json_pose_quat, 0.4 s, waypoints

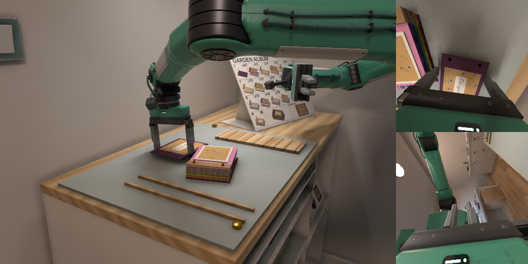R 375 59 204, -58 81 0, 0 0 -100, 22. L 668 311 33, -11 -1 -99, 99 10 -11, 110. Base. Camera 94 936 335, 59 -76 -29, -79 -61 0
{"right": {"position": [0.375, 0.059, 0.204], "rotation": [0.673, -0.673, -0.217, 0.216], "gripper": 0.022}, "left": {"position": [0.668, 0.311, 0.033], "rotation": [0.039, -0.669, -0.741, 0.039], "gripper": 0.110}, "base": [0.000, 0.000, 0.000]}

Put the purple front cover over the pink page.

{"right": {"position": [0.375, 0.059, 0.205], "rotation": [0.674, -0.673, -0.218, 0.215]}, "left": {"position": [0.665, 0.311, 0.032], "rotation": [0.033, -0.670, -0.741, 0.032]}, "base": [0.000, 0.000, -0.001]}
